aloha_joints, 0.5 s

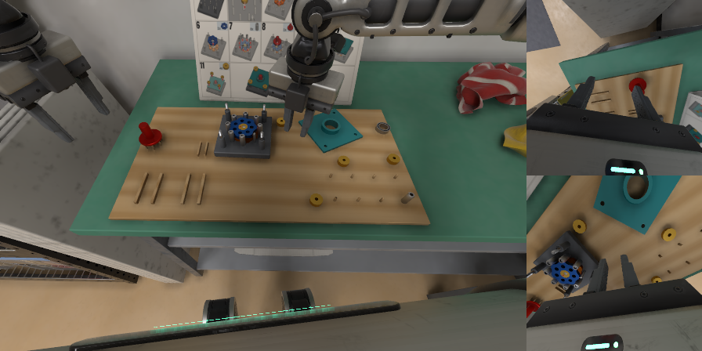R joints 99 34 -100 104 -86 82 -78, 431 -110 79, 3 0 -100, -53 -85 -2, 24. L joints 103 58 -97 103 97 -93 103, 438 276 127, 0 0 -100, 85 -53 0, 67. Torso joints 380. Base. Head -6 56. Camera 111 -8 391, 56 -6 -83, -11 -99 0
[1.801, 1.015, -1.695, 1.803, 1.701, -1.616, 1.794, 0.61, 1.723, 0.591, -1.746, 1.823, -1.502, 1.437, -1.366, 0.22, 0.380, 0.000, 0.000, 0.000, -0.106, 0.977]

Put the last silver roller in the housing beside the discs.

[1.803, 1.014, -1.695, 1.803, 1.702, -1.618, 1.795, 0.61, 1.754, 1.037, -1.778, 2.214, -1.540, 1.470, -1.418, 0.22, 0.379, 0.000, 0.000, 0.000, -0.107, 0.977]
